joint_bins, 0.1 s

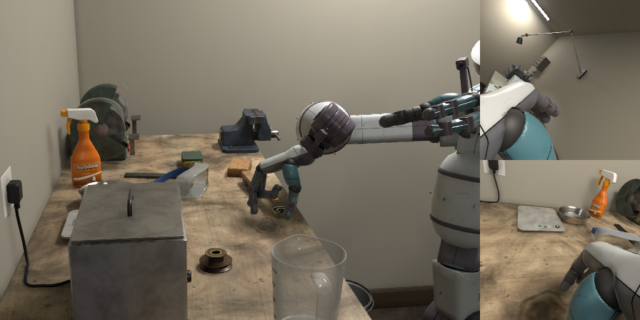R joints 115 30 -71 113 44 -100 108, 776 15 37, 18 29 -94, 86 -51 1, 39, tips 22 17 153, 22 99 155, 8 54 93. L joints 81 16 10 141 -24 -97 75, 643 448 349, 98 12 -13, 8 -97 -23, 119, tips 21 14 152, 30 -130 154, 6 -130 154. Torso joints 281. Camera 1049 1324 549, -14 -95 -28, -99 14 1

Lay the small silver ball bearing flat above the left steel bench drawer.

129 130 127 130 128 133 118 84 128 128 128 128 128 128 128 128 128 128 128 128 128 128 128 128 255 128 128 128 128 128 128 128 128 128 128
